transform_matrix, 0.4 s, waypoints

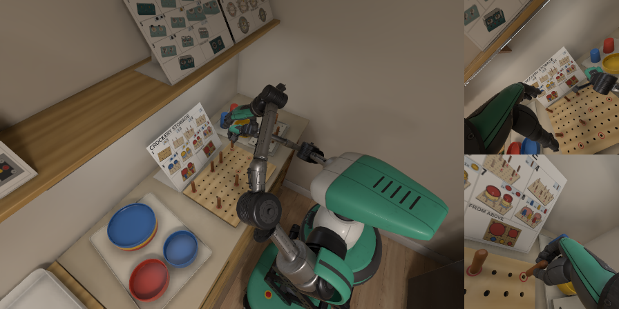R 658 -274 987, 14 -6 -99, 94 -32 15, 9, tips 17 36 125, 22 61 126, 3 58 124, -10 40 66, -21 39 59. L 485 -58 1326, 0 0 -100, -100 0 0, 96, tips 15 12 123, 21 -106 124, 4 -106 125, -13 -107 122, -28 -104 102. Base. Camera 190 495 1895, 34 -56 -75, -83 -55 4
right matrix: 0.325 0.935 0.140 0.658 0.946 -0.320 -0.056 -0.274 -0.007 0.150 -0.989 0.987; gripper: 0.009; thumb: 0.017 0.036 0.125; index: 0.022 0.061 0.126; middle: 0.003 0.058 0.124; ring: -0.010 0.040 0.066; little: -0.021 0.039 0.059
left matrix: 0.000 -1.000 -0.002 0.485 -1.000 0.000 0.004 -0.058 -0.004 0.002 -1.000 1.326; gripper: 0.096; thumb: 0.015 0.012 0.123; index: 0.021 -0.106 0.124; middle: 0.004 -0.106 0.125; ring: -0.013 -0.107 0.122; little: -0.028 -0.104 0.102
base: 0.000 0.000 0.000

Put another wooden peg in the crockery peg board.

right matrix: 0.326 0.939 0.106 0.656 0.944 -0.330 0.026 -0.276 0.060 0.092 -0.994 0.984; gripper: 0.000; thumb: 0.017 0.048 0.122; index: 0.021 0.055 0.125; middle: 0.003 0.052 0.122; little: -0.022 0.039 0.060
